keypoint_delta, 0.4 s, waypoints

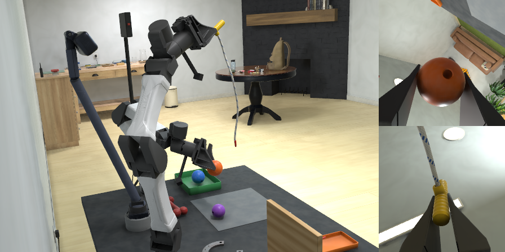R 68 34 1304, 67 -50 55, -61 6 79, 17. L 61 541 1460, 88 21 -42, 28 48 83, 59. Camera 704, -2 24 97, 100 6 0

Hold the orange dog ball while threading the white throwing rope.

R497501523482499523490497505 L503512506507420468481452488
